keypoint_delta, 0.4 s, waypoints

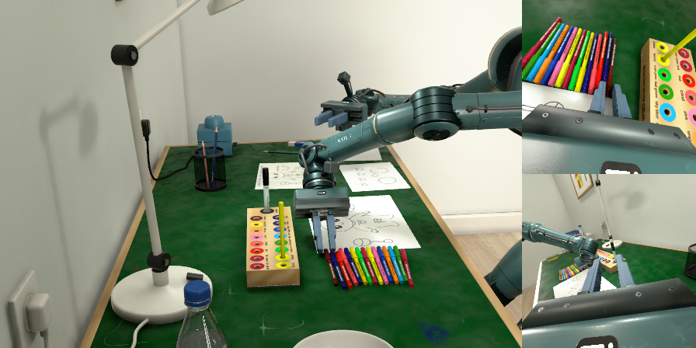R 139 416 1565, -57 0 -82, -82 1 57, 26. L 105 575 1203, 2 65 -76, -100 0 -3, 14. Base. Camera 594, -1 33 94, 100 4 0

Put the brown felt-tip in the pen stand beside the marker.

R500500500500501500500501500 L500500497500500501500500501 B500500500
